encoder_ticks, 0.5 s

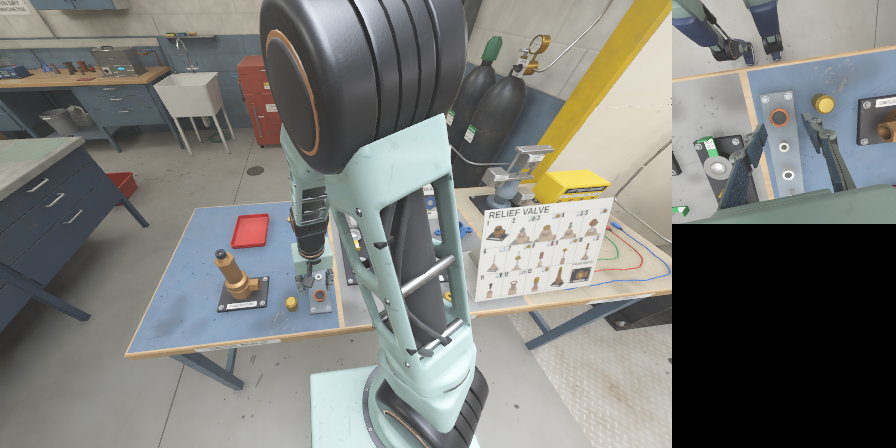R joints -41 21 -17 133 14 28 5, 340 147 963, 0 1 -100, -13 99 1, 62. Torso joints 438. Base. Camera 0 126 1575, 69 -8 -72, -11 -99 0
1583,2283,1850,3564,2209,2363,2102,62,438,0,0,2048

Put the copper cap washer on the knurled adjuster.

1607,2294,1865,3574,2203,2343,2045,62,438,0,0,2048
